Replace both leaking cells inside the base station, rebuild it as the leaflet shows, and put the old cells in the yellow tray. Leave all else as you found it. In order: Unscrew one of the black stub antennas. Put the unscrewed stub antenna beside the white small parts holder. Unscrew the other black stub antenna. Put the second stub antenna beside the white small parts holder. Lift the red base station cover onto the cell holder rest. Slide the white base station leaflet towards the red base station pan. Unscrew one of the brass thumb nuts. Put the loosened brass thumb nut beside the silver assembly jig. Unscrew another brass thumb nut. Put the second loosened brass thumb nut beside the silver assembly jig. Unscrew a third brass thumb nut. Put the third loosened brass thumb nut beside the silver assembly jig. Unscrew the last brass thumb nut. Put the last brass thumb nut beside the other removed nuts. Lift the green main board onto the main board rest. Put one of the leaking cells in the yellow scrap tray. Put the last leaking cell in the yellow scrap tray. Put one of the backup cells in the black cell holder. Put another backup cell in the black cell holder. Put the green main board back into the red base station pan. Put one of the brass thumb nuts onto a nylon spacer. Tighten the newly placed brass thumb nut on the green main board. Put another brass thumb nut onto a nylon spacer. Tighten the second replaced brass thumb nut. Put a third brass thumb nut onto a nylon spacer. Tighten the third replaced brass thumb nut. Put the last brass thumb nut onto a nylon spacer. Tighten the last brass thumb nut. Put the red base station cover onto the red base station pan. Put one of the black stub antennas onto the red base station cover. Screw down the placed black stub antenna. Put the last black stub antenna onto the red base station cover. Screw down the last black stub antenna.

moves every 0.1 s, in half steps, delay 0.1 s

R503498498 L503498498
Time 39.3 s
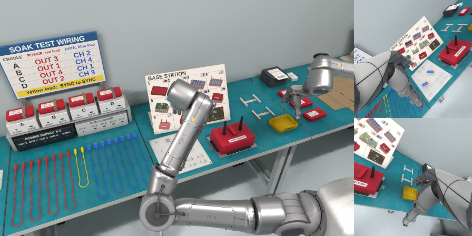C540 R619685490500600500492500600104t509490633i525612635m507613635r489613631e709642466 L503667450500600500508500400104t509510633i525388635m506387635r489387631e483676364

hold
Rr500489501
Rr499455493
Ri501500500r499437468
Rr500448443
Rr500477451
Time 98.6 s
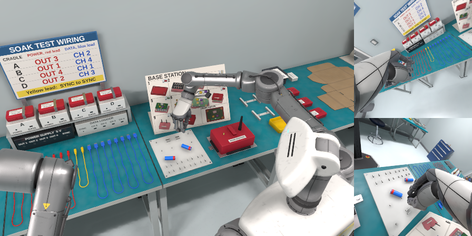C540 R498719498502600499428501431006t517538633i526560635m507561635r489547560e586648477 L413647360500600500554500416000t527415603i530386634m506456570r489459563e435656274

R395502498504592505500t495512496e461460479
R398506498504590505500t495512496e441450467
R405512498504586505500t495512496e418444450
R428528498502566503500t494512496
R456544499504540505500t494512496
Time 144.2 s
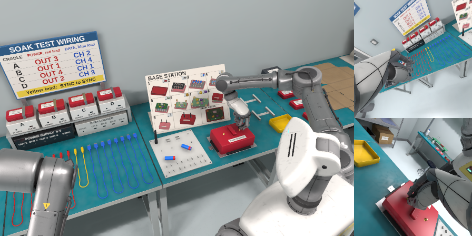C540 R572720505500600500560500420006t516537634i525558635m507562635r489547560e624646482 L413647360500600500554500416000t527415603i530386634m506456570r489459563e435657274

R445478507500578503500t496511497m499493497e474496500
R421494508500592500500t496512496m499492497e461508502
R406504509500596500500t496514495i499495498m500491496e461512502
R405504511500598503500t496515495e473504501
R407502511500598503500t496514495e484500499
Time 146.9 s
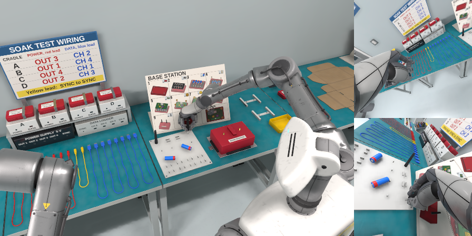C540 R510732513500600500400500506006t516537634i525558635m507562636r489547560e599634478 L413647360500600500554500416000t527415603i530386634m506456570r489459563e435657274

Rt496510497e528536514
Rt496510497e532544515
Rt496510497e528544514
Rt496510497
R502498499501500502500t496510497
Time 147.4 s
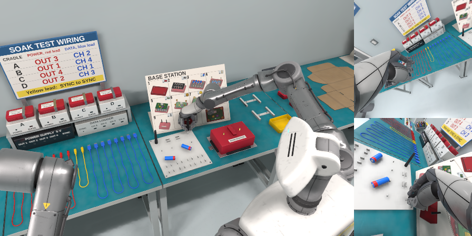C540 R510732513500600500400500506006t516537634i525558635m507562636r489547560e606642481 L413647360500600500554500416000t527415603i530386634m506456570r489459563e435657274

Rt496510497
Rt496510497
Rt496510497
Rt496510497
Rt496510497
Rt496510497
Rt496510497
Rt496510497
R503502498t496510497
R504512495t496510497
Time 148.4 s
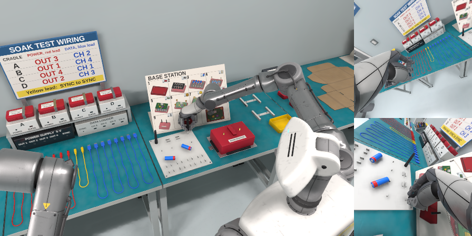C540 R510732513500600501400500506006t516537634i525558635m507562636r489547560e606642481 L413647360500600500554500416000t527415603i530386634m506456570r489459563e435657274

R505522494t496510497
R504522495t496510497
R503520498t496510497
R502518499t496510497
R502514499t496510497
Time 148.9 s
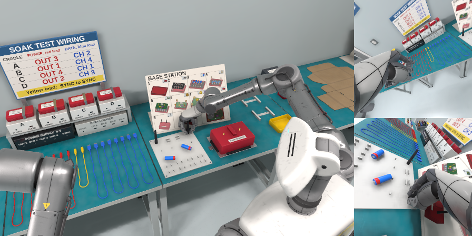C540 R510738512500600501400500506006t516537634i525558635m507562636r489547560e605644481 L413647360500600500554500416000t527415603i530386634m506456570r489459563e435657274

Rt496510497
R503500500t496510497
Rt496510497
Rt496510497
Rt497506498i500499500m500495498
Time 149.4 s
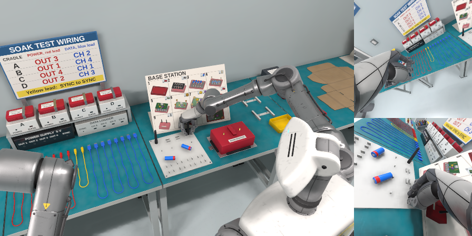C540 R510739512500600501400500506006t516537634i525558635m507562635r489547560e605645481 L413647360500600500554500416000t527415603i530386634m506456570r489459563e435657274

Rt500501500i500499500m500499500
Rt500499500i500501500m500501500
hold
R503500498t500499500i500502500m500501500
Rm500501500
Rt499496500i500505500m500504500
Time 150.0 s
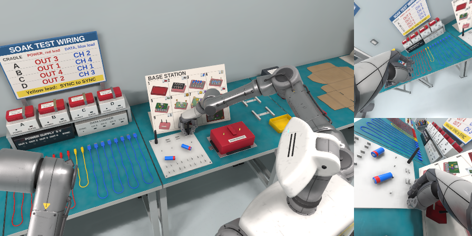C540 R510739512500600501400500506010t516536634i526560635m507564636r489547560e605645481 L413647360500600500554500416000t527415603i530386634m506456570r489459563e435657274

Rt499491500i500511500m500509500r500498504
Rt498487499i500513500m500512499r500499505
Rt497484499i500513500m500511499r500499506
Rt497483499i500512501m500510500r500499506
Rt498489500i500513501m500509501
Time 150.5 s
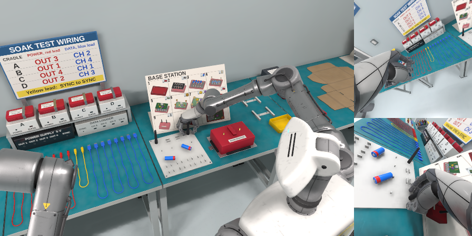C540 R510739512500600501400500506040t514520633i526575635m507577635r489545566e605645481 L413647360500600500554500416000t527415603i530386634m506456570r489459563e435657275

Rt499493501i500516500m500510501r500498504
Rt499494501i500518499m500510500r500499502
Rt499493500i500518498m500512499
Ri500506500m500512500
Rt500498500i500499501m500510500
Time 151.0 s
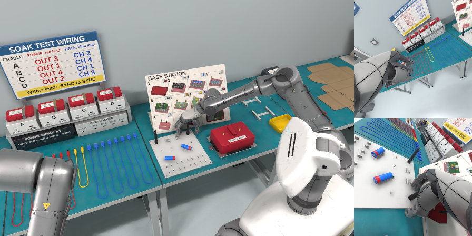C540 R510739512500600501400500506074t511507634i526600634m507594635r489543571e605645481 L413647360500600500554500416000t527415603i530386634m506456570r489459563e435657274

hold
Ri500497500
hold
R502488499m500499500
R502464499
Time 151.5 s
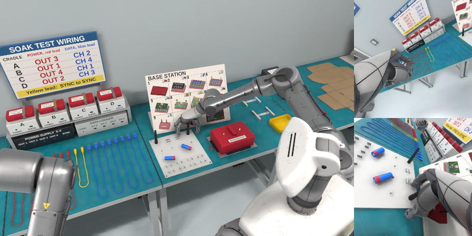C540 R510739512500600501400500506076t511506634i525596635m507601635r489543571e605645481 L413647360500600500554500416000t527415603i530386634m506456570r489459563e435657274

R502438499m500497500
R504416499m500497500
R506404498m500497500e517456492
R510400497500504500500
R525414493499514498500
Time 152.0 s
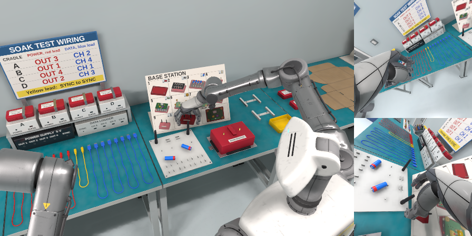C540 R510720512500600501400499506075t511506634i526596635m507597635r489543571e609637480 L413647360500600500554500416000t527415603i530386634m506456570r489459563e435657274

R551448491499530498500
R571476488500544500500
R581490483500548500500e544430469
R581498478497546500500e577490491
R580506479498548501500e599538507
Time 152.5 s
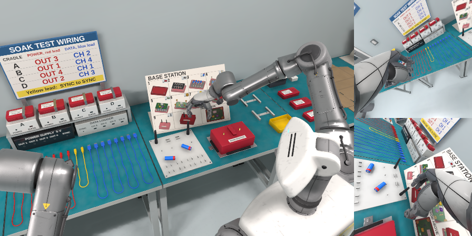C540 R527710508501600501409500541074t511506634i526596635m507597635r489543571e624618473 L412647359500600500554500416000t527415603i530386634m506456570r489459563e435657275

R588508483498554501500
R602506479498562501500
R608502477498566501500
R608502477500566500500
R594512481499558498500
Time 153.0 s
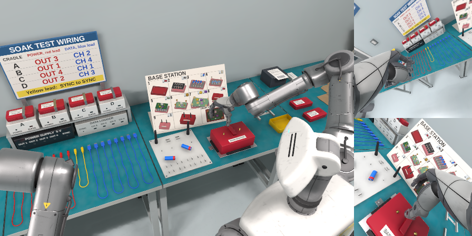C540 R552711503499600500444499583074t511506634i526596635m507597635r489543571e649626470 L413647360500600500554500416000t527415603i530386634m506456570r489459563e435657275

R569524487499542498500e525510493
R542536493499526498500
R520544497
R509546498500504497500
R504540499
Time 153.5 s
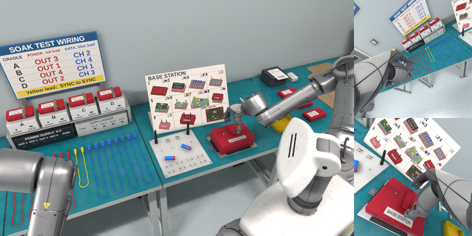C540 R562721501500600500463500593074t511506634i526596635m507597635r489543571e653631471 L413647360500600500554500416000t527415603i530386634m506456570r489459563e435656275

R504528499
hold
R502502499
hold
hold
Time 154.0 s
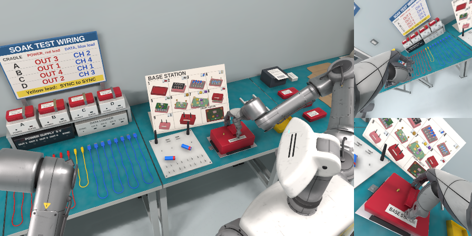C540 R562724501500600500463500593074t511506634i526596635m507597635r489543571e652633472 L413647360500600500554500416000t527415603i530386634m506456570r489459563e435656275

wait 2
L503500500
L502504506502504499500
L503512513502506496500e495510506
L503520523504510492500e489518516
L503526533505514491500e488522520
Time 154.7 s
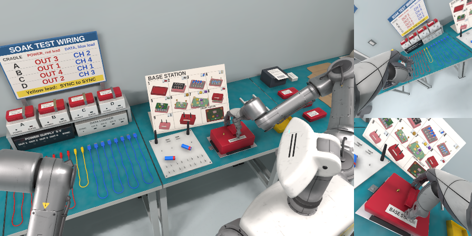C540 R562724501500600500463500593074t511506634i526596635m507597635r489543571e652633472 L413650363503600501550499414000t527415603i530386634m506456570r489459563e434659276

L504532545507518489500e487524523
L510536555510522487500e481534535
L514540567512524486500e479536542
L522542581512528486500e476536557
L533546595512532483500
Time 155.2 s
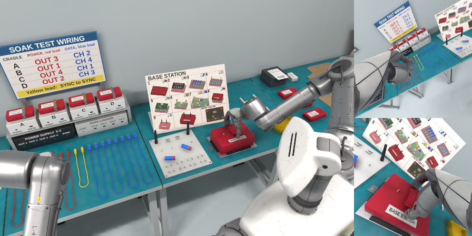C540 R562724501500600500463500593074t511506634i526596635m507597635r489543571e652633472 L416660379516599506532501405000t527415603i530386634m506456570r489459563e430666285

L545542610515536483500
L559540619515540483500e475532588
L575536629515542486500e476526600
L591532634515544486500e480520609
L609526638516546488500e485510618
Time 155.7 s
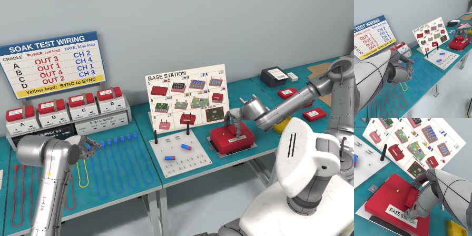C540 R562724501500600501463500593074t511506634i526596635m507597635r489543571e652633472 L433670410532594506496508400000t527415603i530386634m506456570r489459563e423673309

L624522637513546490500e490494621
L636520630511544494500e497480626
L647516621510544497500e505470628
L654516611510542500500e513454624
L653520596508540504500e523442624
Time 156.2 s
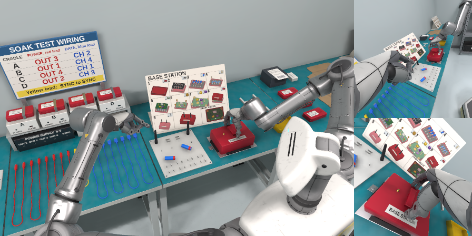C540 R562724501500600500463500593074t511506634i526596635m507597635r489543571e652633472 L468676443538592498457516411000t527415603i530386634m506456570r489459563e424666342

L649524582505538509500e532434620
L639526569504534512500e540426611
L627530556504530515500e547422600
L607534544503526518500e552418586
L591534536503522520500e557414577
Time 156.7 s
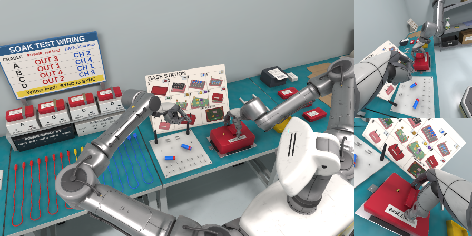C540 R563724501500600500463500593074t511506634i526596635m507596635r489543571e652633472 L502684460525596489431510428000t527415603i530386634m506456570r489459563e435646369

L570534529503518523500e560420567
R500498497 L553532522504516525500e561422556
L536528520506514524500e561426546
L521524517506510524500e557434537
L510518513504508522500e553442530
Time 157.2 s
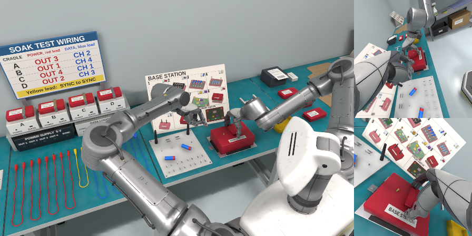C540 R563724501500600500463500593074t511506634i526596635m507596635r489543571e652633472 L514693467503599489421496439000t527415603i530386634m506456570r489459563e450626383

L501512512505506519500e547450522
L497508510505504516500e541460517
L496504505505502514500e533470513
L495502504503502510500
Le513492507
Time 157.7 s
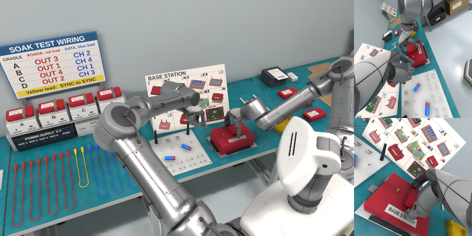C540 R563724501500600500463500593074t511506634i526596635m507596635r489543571e652633472 L513696470489599492420487441000t527415603i530386634m506456570r489459563e459616386

L499500498501500502500
hold
hold
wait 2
L498498497
L498496494
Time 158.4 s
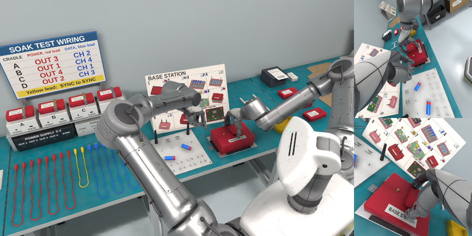C540 R563724501500600500463500593074t511506634i526596635m507596635r489543571e652633472 L513696470488599492420486441000t527415603i530386634m506456570r489459563e460614386

hold
hold
hold
L515512509
L529526521
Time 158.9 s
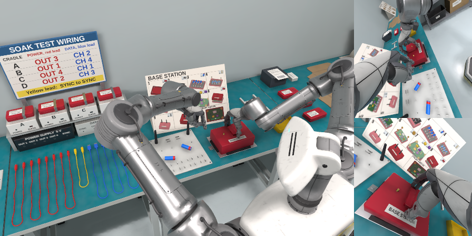C540 R563724501500600500463500593074t511506634i526596635m507596635r489543571e652633472 L512696470489599493420486441000t527415603i530386634m506456570r489459563e461615387

L539536531
L541538534
L543540533e542528548
L543538533e544528547
L544538534
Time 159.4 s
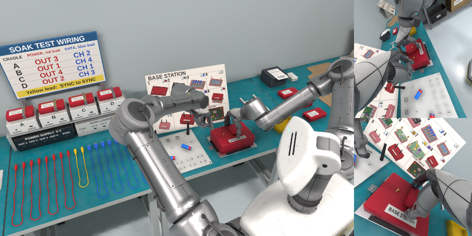C540 R563724501500600500463500593074t511506634i526596635m507596635r489543571e652633472 L523706479488599492420486441000t527415603i530386634m506456570r489459563e470621398

L544538534
L543540533501500502500
L542536531
L535530526
L525522516
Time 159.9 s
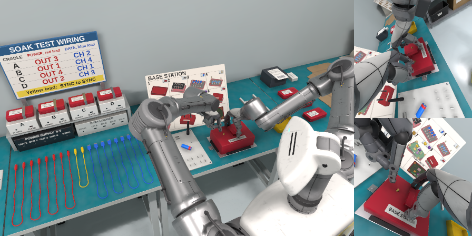C540 R563724501500600500463500593074t511506634i526596635m507596635r489543571e652633472 L533715487488599491420485441000t527415603i530386634m506456570r489459563e479629406

L512510506
hold
hold
hold
hold
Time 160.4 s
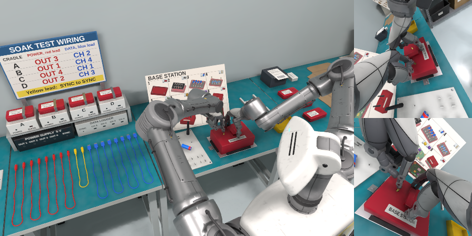C540 R563724501500600500463500593074t511506634i526596635m507596635r489543571e652632472 L537718490488599492420485441000t527415603i530386634m506456570r489459563e482632409

Rt500502500i500496500m500496500 L504506499e511508507
Rt501504500i500494500m500495500 L508516501e513516510
Ri500494500m500495500 L506520498e509516508
Rt501504500i500495500m500495500 L499518496
Rt501504500i500495500m500495500 L495516494i501496498
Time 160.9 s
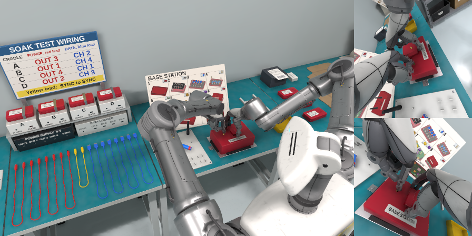C540 R563724501500600500463500593065t512509634i526590635m507591635r489543571e652633472 L538721490488599492420486441000t527415603i530385634m506456570r489459563e484633410

Rt501504500i500495500m500495500 L495520491i501496497
Rt501504500i500499500m500501500 L497520492i501496497
Rt500499500m500501500 Li501497497
Rt501512499i500494500m500493499r500500499 Li501497496
Rt502526496i499486499m500486497r500500497 Li501498496
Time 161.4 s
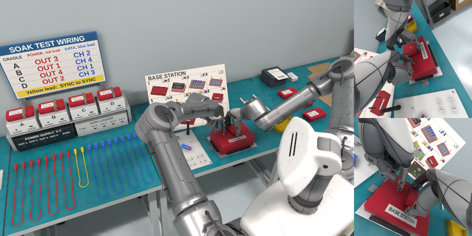C540 R563724501500600500463500593059t512513634i526588635m507589635r489543571e652633472 L538724490490599493420488441000t527415602i532377629m506456570r489459563e482635410

Rt503536492i498481498m499482496 Li499502498
Rt503536492r500500497 Li499500498
Rt503537491i498481497m499482496r500500497 L496494495i498502500
Rt503537491r500500497 L498482497i498503501
Rt503537491i499480497r500500497 L499470498i498505503
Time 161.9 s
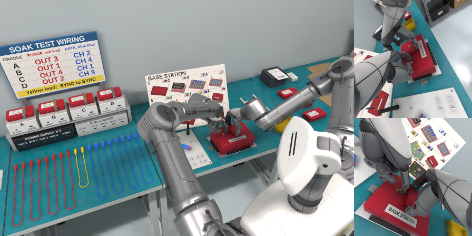C540 R563724501500600500463500593056t513515634i525587636m506587635r489544566e652633472 L537724489488599492420486442000t527415602i533375626m506456570r489459563e483635410

Rt503537491r500501497 L497468500i498505503
Rt503537491r500501497 L496474498i500504503
Rt503537491r500501497 L496484498i500503503
Rt503537491r500501498 Li500503503
Rt503537491 L500498497i500500501
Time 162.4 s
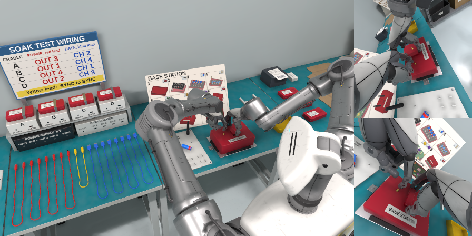C540 R563724501500600500463500593056t513515634i526587636m506586635r489545561e652633472 L536718490488599492420486441000t527415602i531383631m506456570r489459563e482632409

Rt503537491r500502499
Rt502537491
Rt502537491
Rt502537491
Rt502537491
Rt502537491 L500500497
Rt502537491 L499508496
Rt502537491 L498518494
Rt502537491 L498522494e504514505
